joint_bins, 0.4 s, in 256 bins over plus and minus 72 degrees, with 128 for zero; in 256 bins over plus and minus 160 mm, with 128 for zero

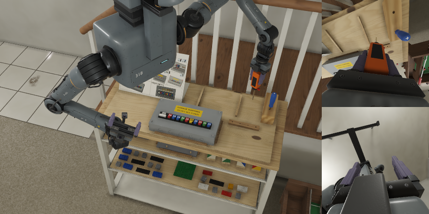R joints -43 23 -21 130 44 73 143, 240 -246 580, 38 0 92, 73 61 -30, 94. L joints 59 107 -99 103 -50 7 0, 196 607 278, 1 -11 -99, 100 9 0, 46. Torso joints 715. Base. Camera 1075 -685 1625, -56 41 -72, 61 79 -3

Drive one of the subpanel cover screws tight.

128 128 128 129 128 128 128 255 124 134 123 163 132 106 108 99 127 128 128 128
